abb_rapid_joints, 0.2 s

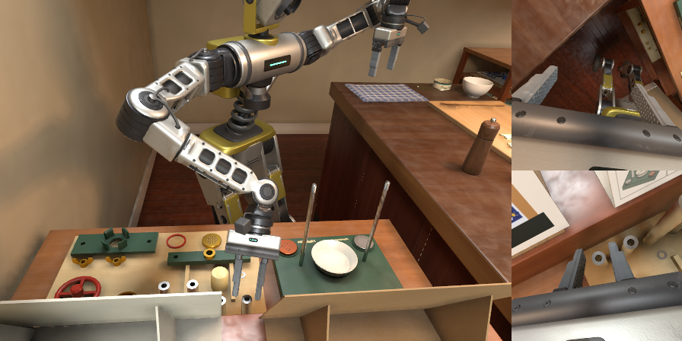R joints 92 66 -125 107 -144 71 -62, 455 -453 106, 38 -55 -74, -82 -57 0, 36. L joints 137 63 -103 119 -57 106 -122, 318 256 411, 0 0 -100, 0 -100 0, 110. Torso joints 430. Base. Camera 775 -802 703, -57 63 -54, 72 69 5
T_ROB_R: MoveAbsJ [92.3,66.4,-125.5,106.5,-143.9,71.3,-62.2], vmax, fine, tool0;
T_ROB_R: g_MoveTo 35.6;
T_ROB_L: MoveAbsJ [137.0,63.3,-102.8,118.7,-57.2,105.5,-122.3], vmax, fine, tool0;
T_ROB_L: g_MoveTo 110.0;
Set_torso [430.1];
Set_base [0.0,0.0,0.0];

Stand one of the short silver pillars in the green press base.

T_ROB_R: MoveAbsJ [92.2,66.3,-125.6,106.7,-144.3,71.6,-62.0], vmax, fine, tool0;
Set_base [0.0,-0.1,0.0];
